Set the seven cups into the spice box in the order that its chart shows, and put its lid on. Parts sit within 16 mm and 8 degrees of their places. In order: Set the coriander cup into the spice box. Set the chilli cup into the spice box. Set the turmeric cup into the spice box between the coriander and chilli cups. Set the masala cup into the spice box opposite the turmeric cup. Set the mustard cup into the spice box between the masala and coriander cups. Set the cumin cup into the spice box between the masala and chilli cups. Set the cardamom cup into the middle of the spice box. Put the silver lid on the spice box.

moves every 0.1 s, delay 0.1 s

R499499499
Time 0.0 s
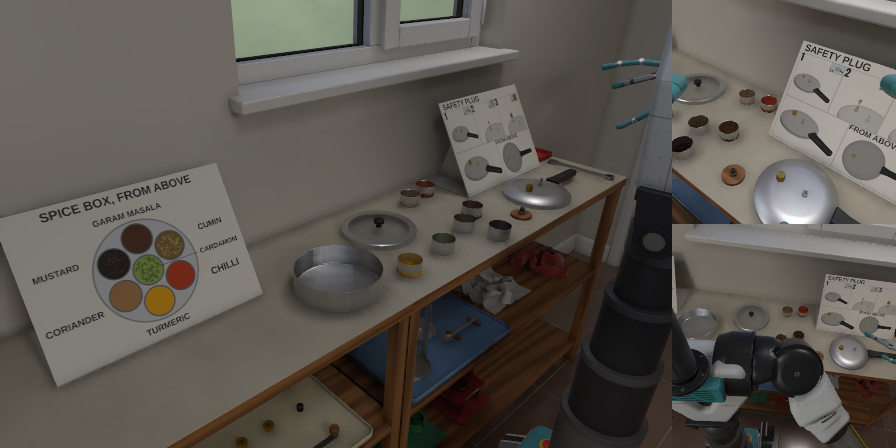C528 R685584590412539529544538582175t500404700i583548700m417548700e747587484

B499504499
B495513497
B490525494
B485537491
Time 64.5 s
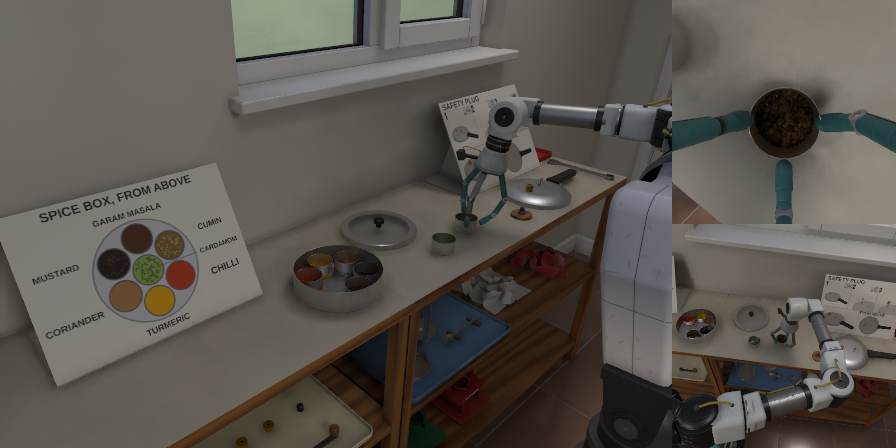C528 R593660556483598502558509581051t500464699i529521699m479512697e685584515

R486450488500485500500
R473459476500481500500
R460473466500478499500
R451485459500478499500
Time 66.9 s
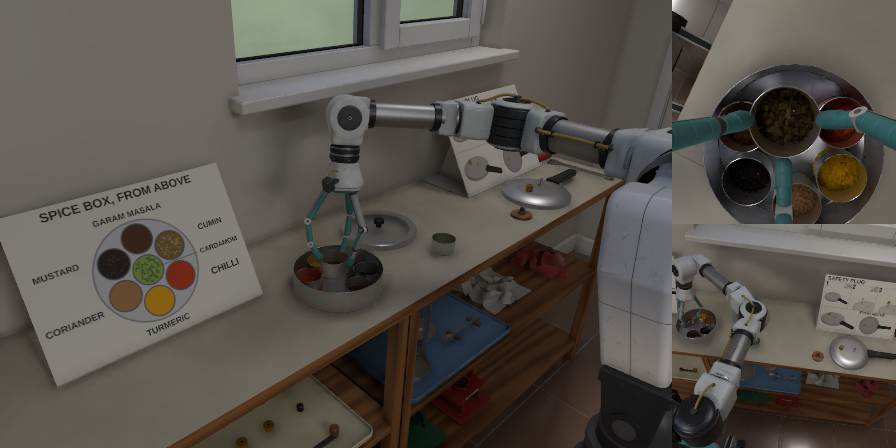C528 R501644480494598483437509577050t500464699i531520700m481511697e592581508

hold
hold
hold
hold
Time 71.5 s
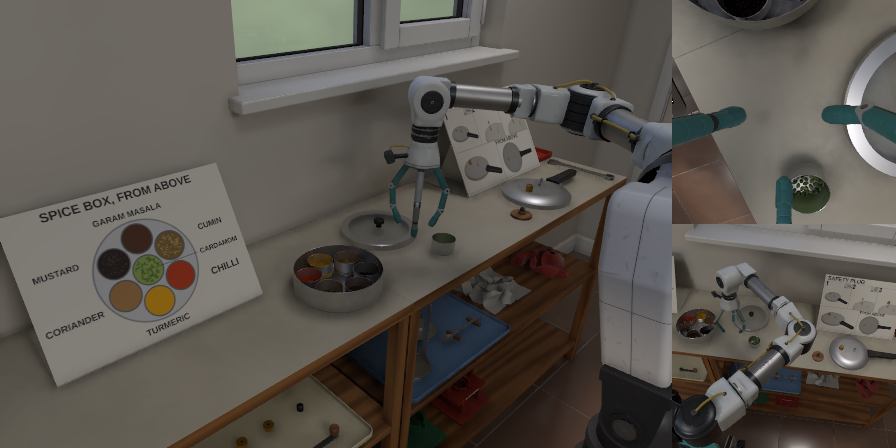C528 R549643515497600497522504598073t500457699i538521700m463521699e640578524

R544514532502519497500
R534512524502515497500
R524508516502510498500
R512504508
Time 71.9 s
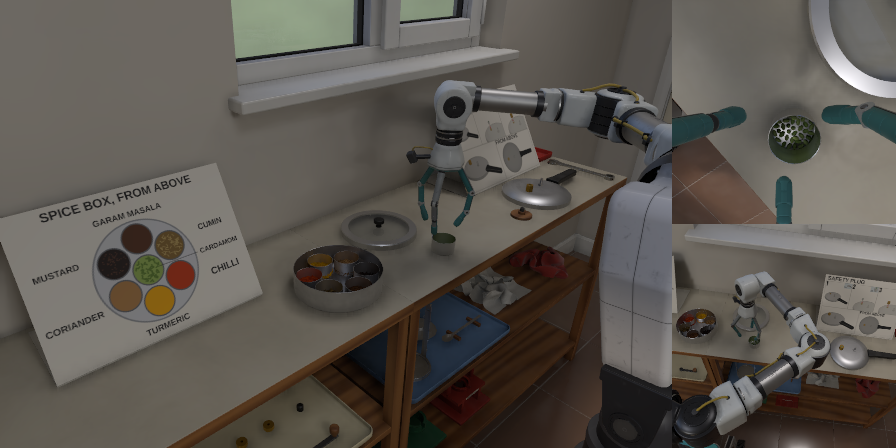C528 R565648527499600499543501590073t500457699i538521700m463522699e654580523

R505501503
hold
hold
hold
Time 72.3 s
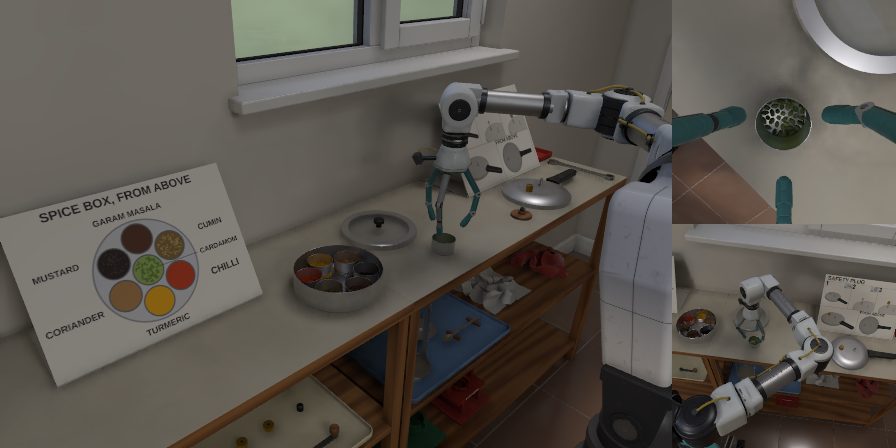C528 R568650529500600500547500588073t500457699i538521700m463521699e657580523

R499504498
R499510498500501500500
R499517498e501504500
R500519498
R500519498500500500500
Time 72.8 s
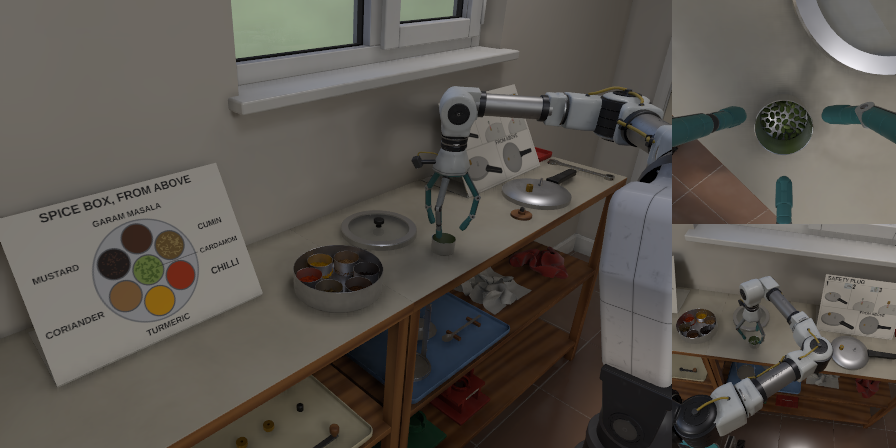C528 R568654529500600500548500588073t500457699i538521700m463521699e656581523

R500517498t500502500i497499500m502499500
R500513499
R500508499t500507499i492495499m508495499
Rt500503500i497498500m503498500
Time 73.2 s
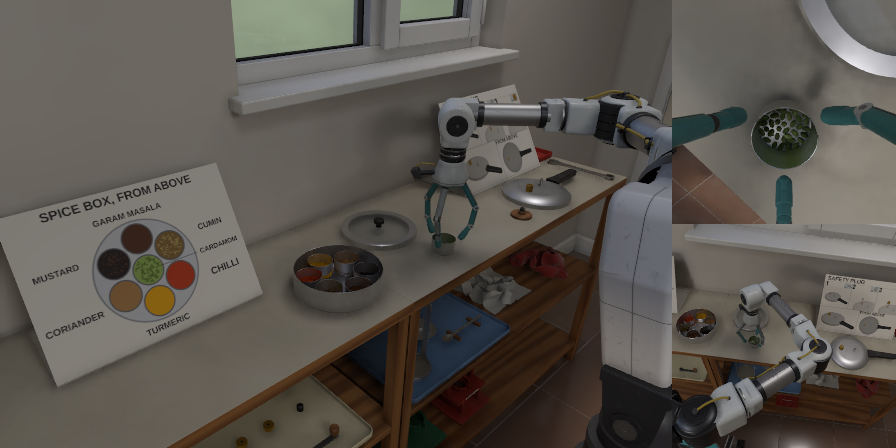C528 R568659529500600500548500588070t500458699i536521700m464521699e656583523

Rt500504500i495497499m505497500
Rt500499501i502501501m498501501
Rt500504500i496498500m504498500
Rt500504500m504498500
Rt500505500
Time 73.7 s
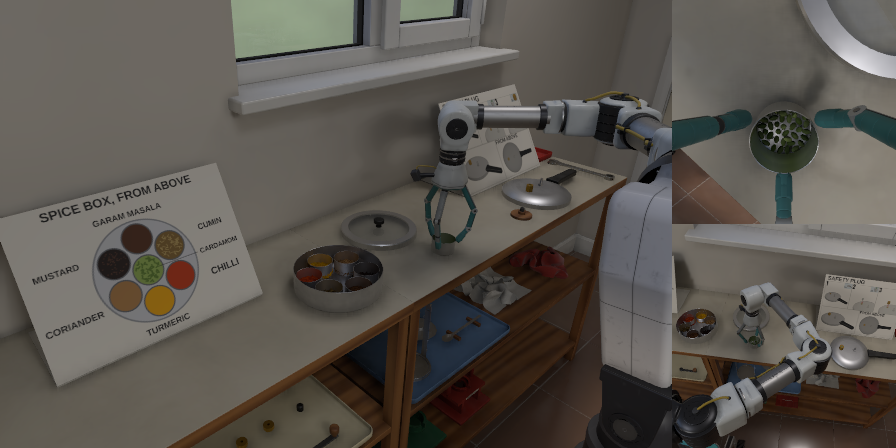C528 R568660529500600500548500588058t500464699i531517699m469518699e656583523

Rt500504500i497498500m500500501
Ri495497499m504497499
Rt500507499i490494498m510494498
Rt500508498i487492497m514492496
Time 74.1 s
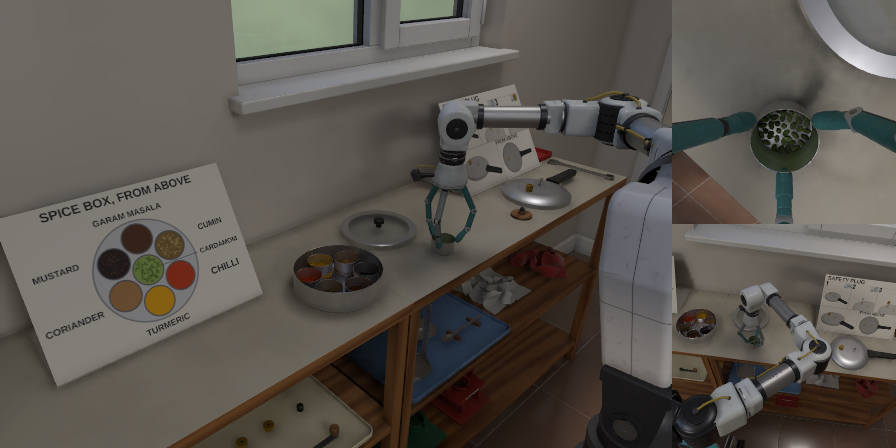C528 R568660529500600500548500588055t500467699i529517699m470517700e656583523

Rt500509498i488493497
R500494499m512493497
R500486499
R499472498500498500500i488494497
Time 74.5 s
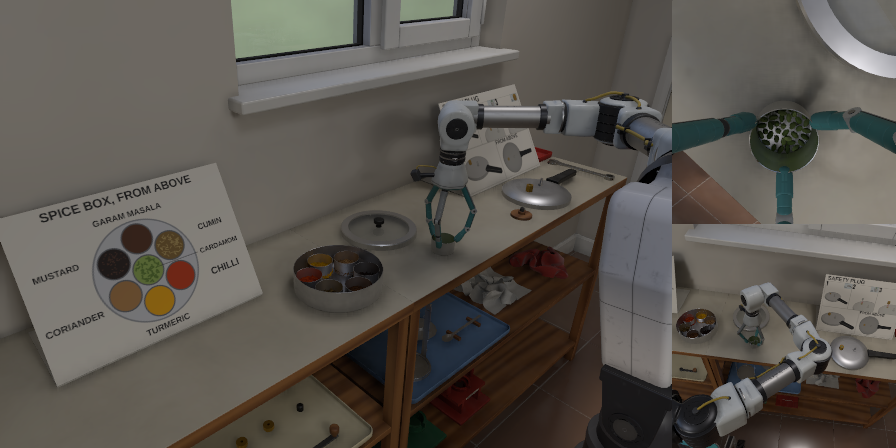C528 R568660529500600500548500588052t500467699i528516699m472517699e656583523

R497457497500495500500
R489453492500491500500
R476458483500487500500
R462470475500484499500
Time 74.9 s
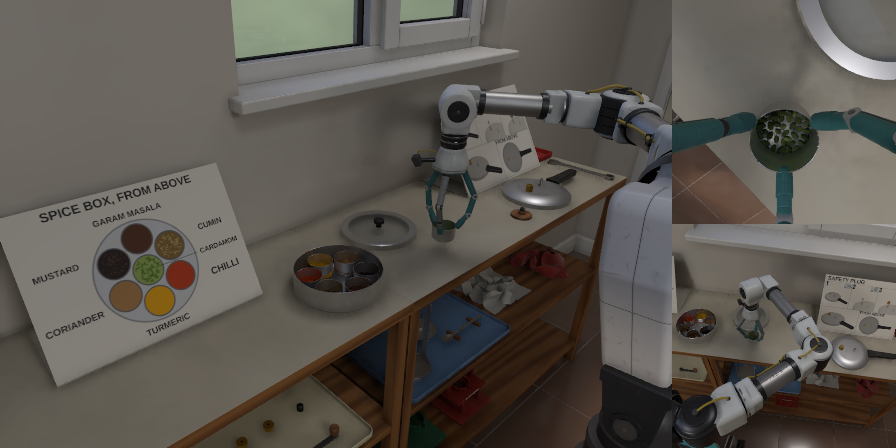C528 R567648528500600500544500590052t500467699i528516699m472517699e656579523

R451481468500483499500
R446489465500484500500
R445493463500485500500e446495496
R444495463500485501500
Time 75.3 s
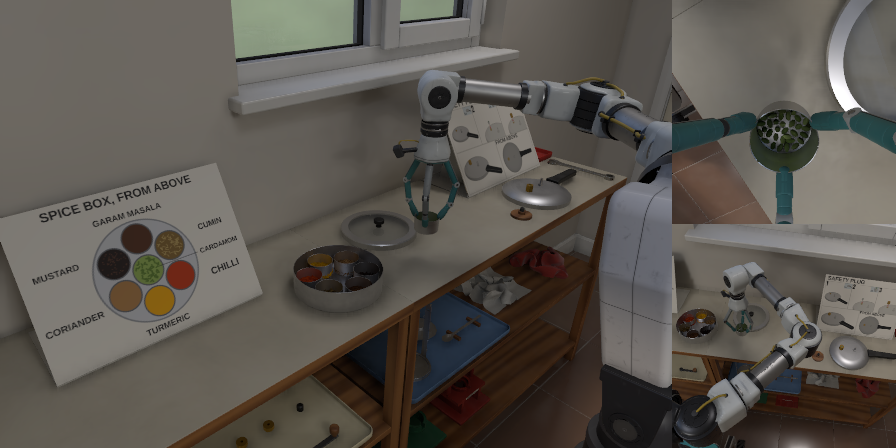C528 R552641520501600500526500597052t500467699i528516699m472517699e640576524

R444497463500485500500
R444500463500485501500
R444501463500486501500
R444502463500486501500
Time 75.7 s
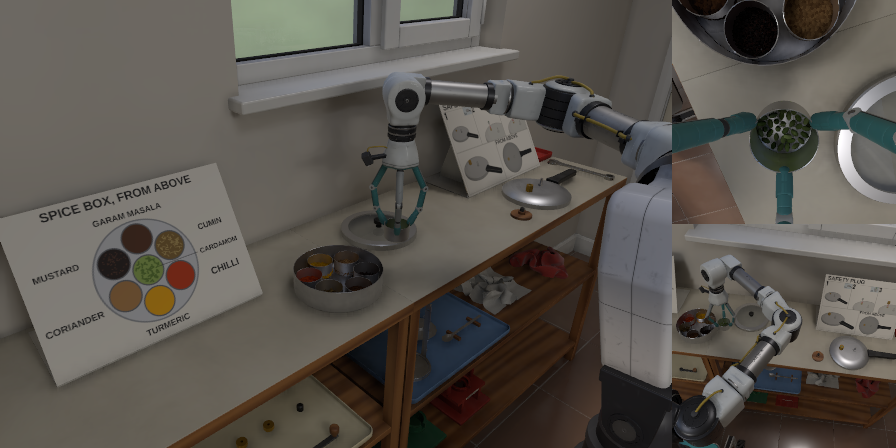C528 R533640508501600500509500600052t500467699i528516699m472517699e620575521

R444503463501486500500
R447505465501486500500i488495497m511492497
R451506467501487501500
R460505473500490501500
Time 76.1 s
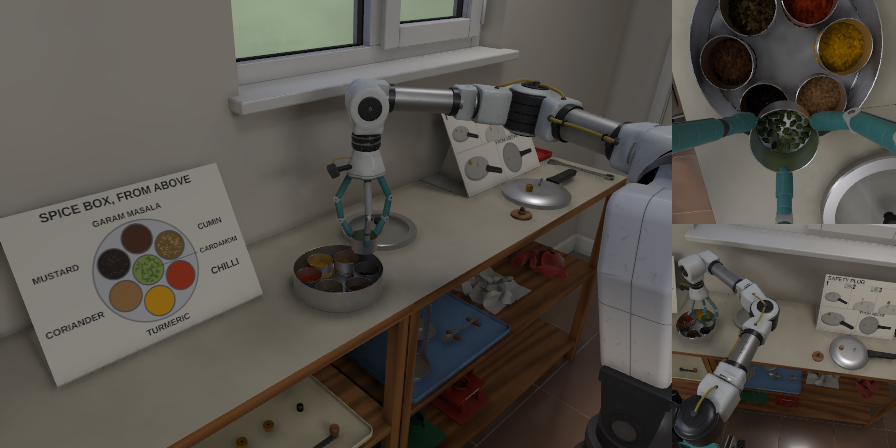C528 R514641496501600500492500600052t500467699i528516699m472517699e600575513

R470503480500492501500
R482502487
R491500493
hold
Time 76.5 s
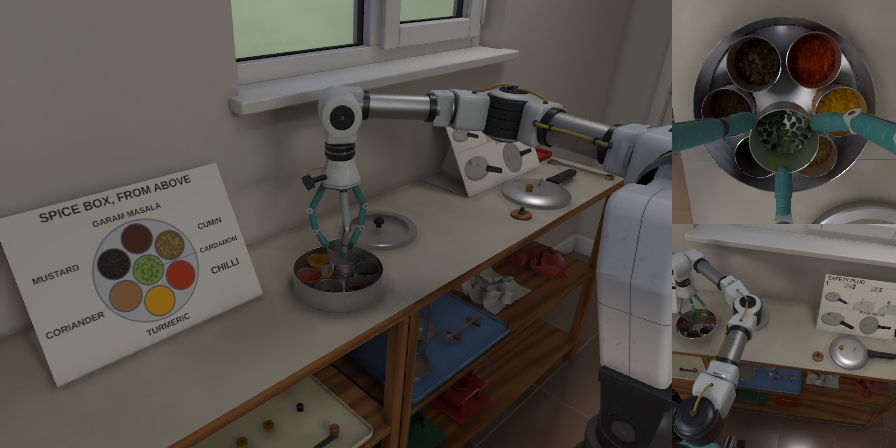C528 R502643489501600500482500598052t500467699i527517699m471516699e589576507

hold
hold
R500506498
R501514498
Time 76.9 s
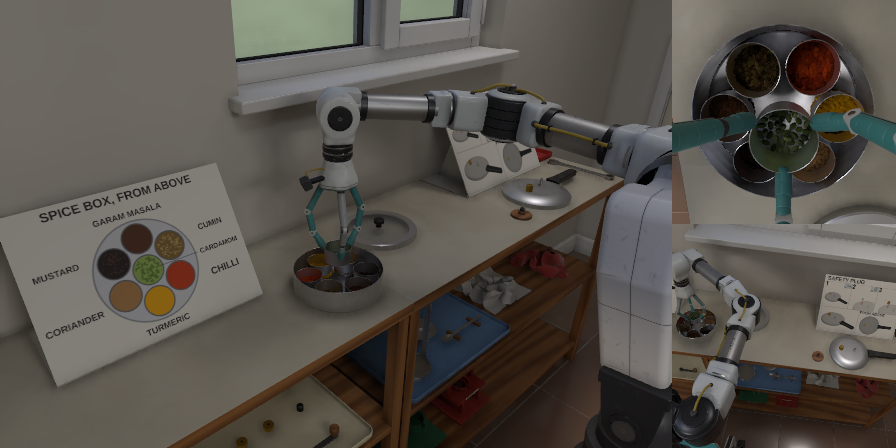C528 R502643489500600500481500598052t500467699i527517699m471516699e589576506

R501524498i490493497m513493497
R501529499
R501530499
R500527499
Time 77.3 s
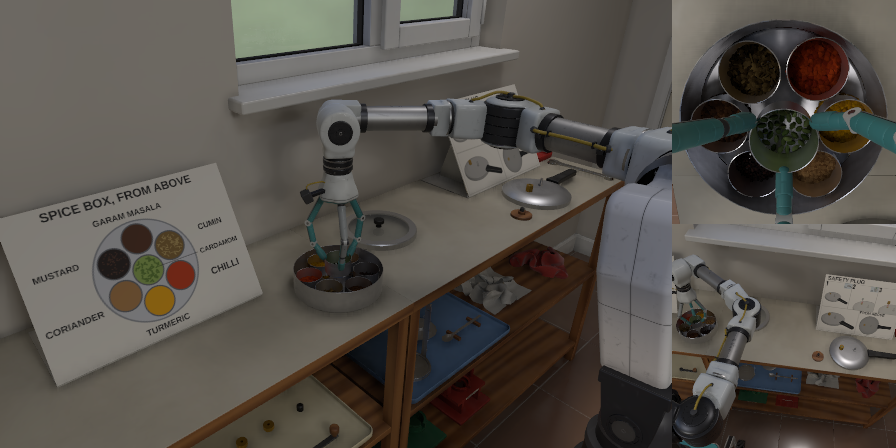C528 R502651489500600500482500598052t500467699i528516699m472517699e589579507

R500522499
R500517498t500506498i491496498m509494498
R500510498t500502500i497499500m503498500
Rt500499500i501500500m499500500
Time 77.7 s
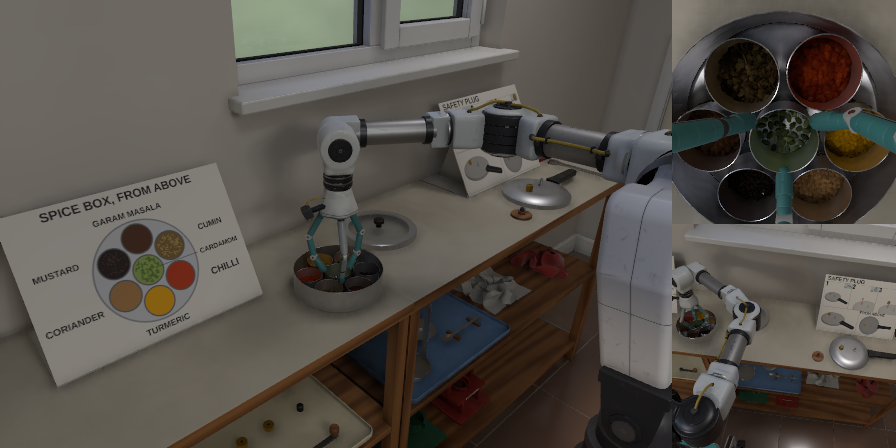C528 R502659489500600500482500598053t500467699i528516699m472517699e589584506

Rt500499500i501500500m499501500
Rt500498500i502501500m499501500
Rt500498500i502501500m498501500
Rt500498500
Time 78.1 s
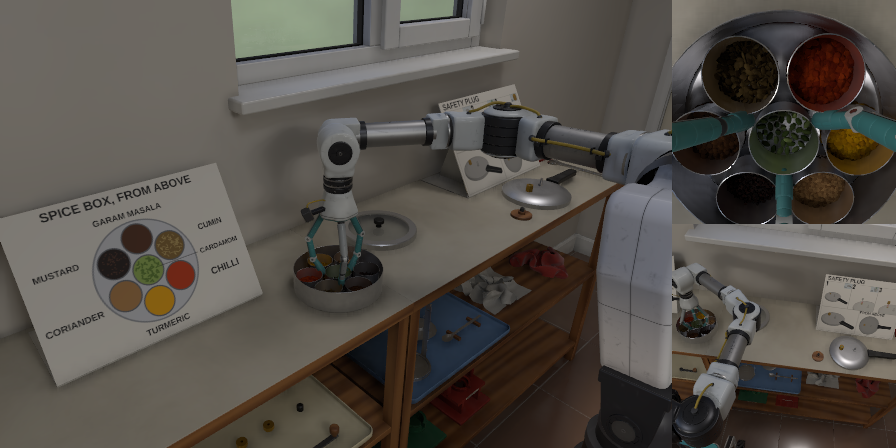C528 R502660489500600500482500598057t500465699i530517699m470518699e589584506

hold
hold
Ri501501500
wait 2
R500490499
R501479500
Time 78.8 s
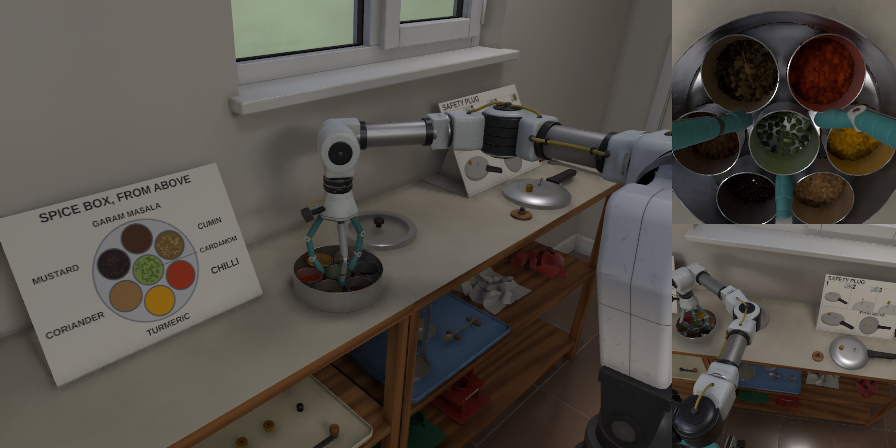C528 R502660489500600500482500598060t500463699i531518699m469518699e589584506

R502464504500504500500
R505456511500508500500t500502500i498499500m502499500
R512463527500511500500t500504500i496498500m504498500
R519475544500513500500
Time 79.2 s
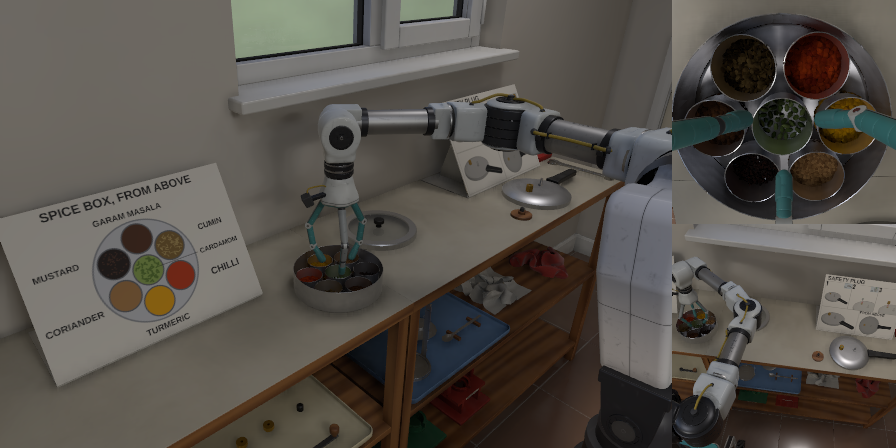C528 R502650490500600500485500599060t500463699i531518699m469518699e590579507

R524488556500514500500t500504500i496498500m504498500
R525494561500514500500i497498500m503498500
R525497561500514500500t500507499i491495498m509495498
R525499561501514500500t500500501i499500500m501499500
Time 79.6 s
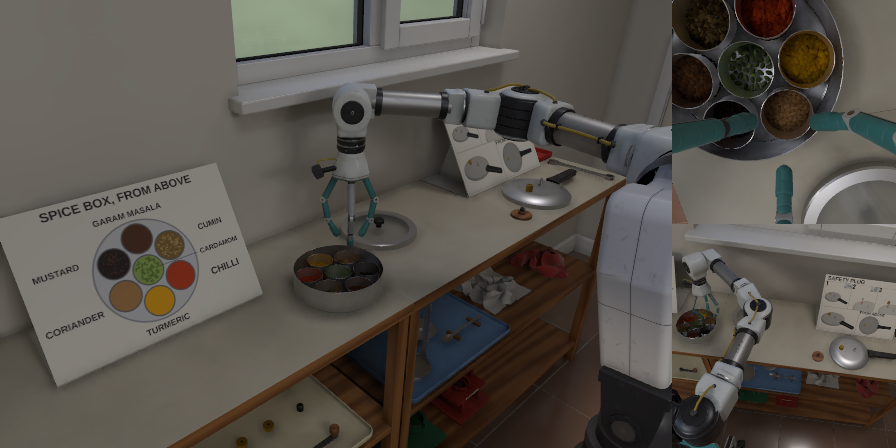C528 R509644507500600500501500600049t500468699i527516699m473516699e599577513

R525502561501514499500t500500501i502501501m498501501
R525504561501514499500
R525506560500513500500
R525508559500513500500
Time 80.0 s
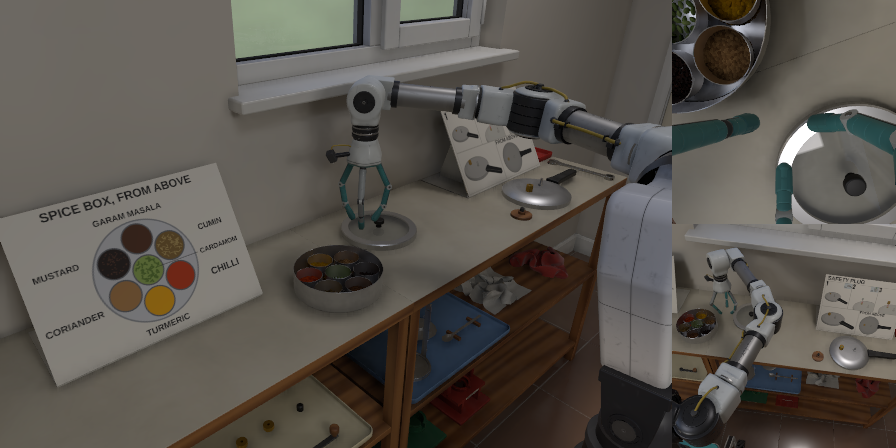C528 R518645528500600500517500599047t500470700i526515700m474515700e607577516

R524509555501512500500
R521509549501511500500
R516508537501508500500
R512505526501505500500
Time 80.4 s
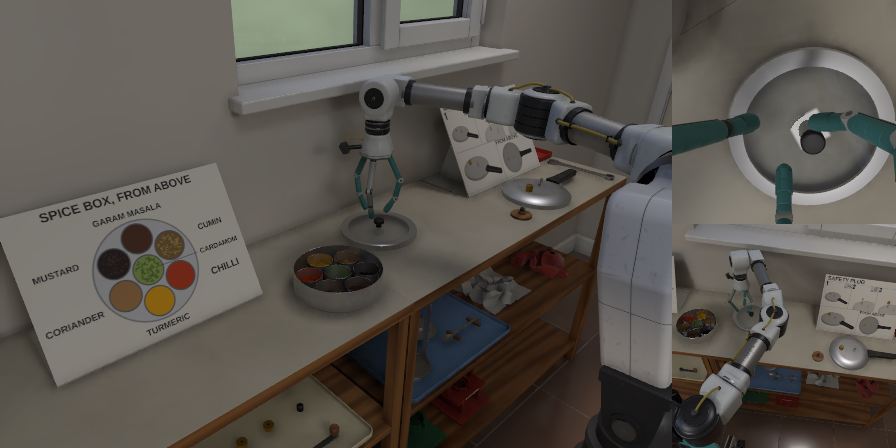C528 R527649549500600499532501595048t500470700i526515700m474515700e611578518

R507502514501503500500
R503500505
hold
hold
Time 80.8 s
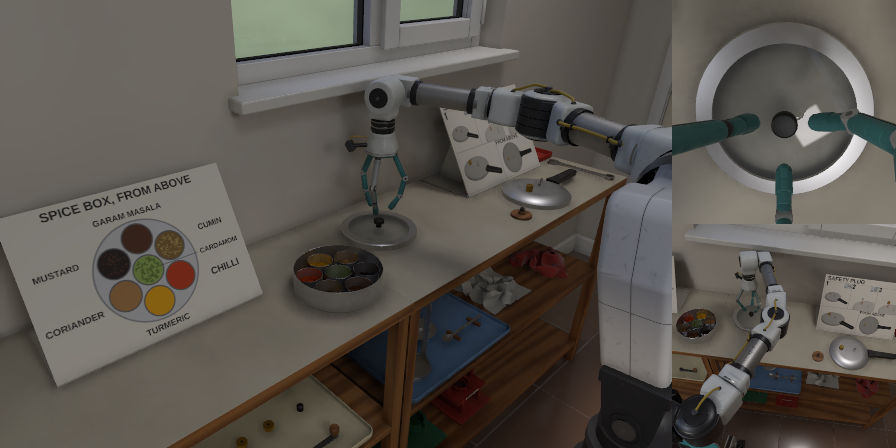C528 R530650554500600500536500593048t500470700i526515700m474515700e612579518

hold
R500504498
R500510498
R500517498
R500519499
